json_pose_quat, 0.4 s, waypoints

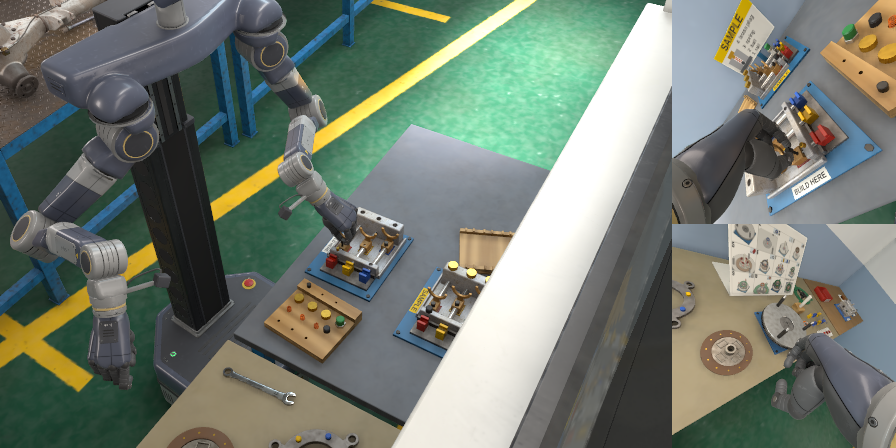R 356 -521 222, 0 0 -100, 67 -75 0, 10, tips 18 29 106, 18 65 108, 6 43 74, -10 40 66, -21 39 59. L 382 127 66, -1 21 -98, -100 -7 0, 0, tips 15 -39 123, 19 -59 125, 6 -44 68, -10 -40 60, -21 -39 55. Base. Camera 1122 -849 1358, -43 55 -71, 80 60 -2
{"right": {"position": [0.356, -0.521, 0.222], "rotation": [0.001, -0.934, -0.356, -0.002], "gripper": 0.010, "thumb": [0.018, 0.029, 0.106], "index": [0.018, 0.065, 0.108], "middle": [0.006, 0.043, 0.074], "ring": [-0.010, 0.040, 0.066], "little": [-0.021, 0.039, 0.059]}, "left": {"position": [0.382, 0.127, 0.066], "rotation": [0.073, -0.728, 0.678, 0.077], "gripper": 0.000, "thumb": [0.015, -0.039, 0.123], "index": [0.019, -0.059, 0.125], "middle": [0.006, -0.044, 0.068], "ring": [-0.010, -0.040, 0.060], "little": [-0.021, -0.039, 0.055]}, "base": [0.000, 0.000, 0.000]}

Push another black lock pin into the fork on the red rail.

{"right": {"middle": [0.006, 0.043, 0.073]}, "left": {"position": [0.382, 0.126, 0.060], "rotation": [0.072, -0.727, 0.678, 0.077], "thumb": [0.019, -0.057, 0.116], "index": [0.020, -0.040, 0.117], "middle": [0.006, -0.044, 0.063], "ring": [-0.010, -0.041, 0.057], "little": [-0.021, -0.041, 0.052]}}
